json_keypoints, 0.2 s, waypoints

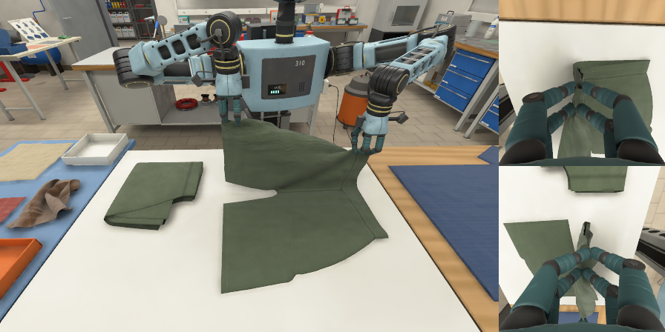R 323 -242 279, 1 0 -100, -98 20 -1, 0, tips 18 6 127, 19 18 129, -19 8 132, -19 -7 132. L 411 153 163, 0 0 -100, 98 -21 0, 1, tips 18 5 127, 19 -12 128, -19 -16 129, -19 0 127. Base. Camera 892 -319 571, -76 17 -62, 23 97 -1
{"right": {"points": [322.5, -242.6, 398.8, 333.0, -244.5, 278.9, 313.5, -240.4, 278.7], "thumb": [18.1, 5.8, 126.7], "index": [18.6, 17.7, 128.6], "middle": [-18.6, 8.2, 132.1], "ring": [-18.6, -7.0, 131.9]}, "left": {"points": [411.3, 152.1, 282.5, 421.6, 150.5, 162.5, 401.0, 154.8, 162.5], "thumb": [18.3, 5.0, 127.1], "index": [18.6, -12.2, 127.6], "middle": [-18.6, -16.1, 128.9], "ring": [-18.6, -0.3, 126.8]}, "base": [0.0, 0.0, 0.000]}

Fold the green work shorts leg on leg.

{"right": {"points": [310.0, -246.9, 399.3, 319.4, -248.7, 279.2, 299.9, -244.3, 279.3], "thumb": [18.3, 28.1, 108.1], "index": [18.6, -19.6, 104.0], "middle": [-18.6, -37.8, 90.1], "ring": [-18.6, 38.7, 90.0]}, "left": {"points": [403.8, 147.4, 282.7, 412.9, 145.8, 162.6, 393.3, 150.1, 162.7], "thumb": [18.3, -17.9, 112.1], "index": [18.6, 23.6, 101.3], "middle": [-18.6, 23.4, 101.1], "ring": [-18.6, -34.0, 95.8]}, "base": [5.9, 0.2, 0.006]}
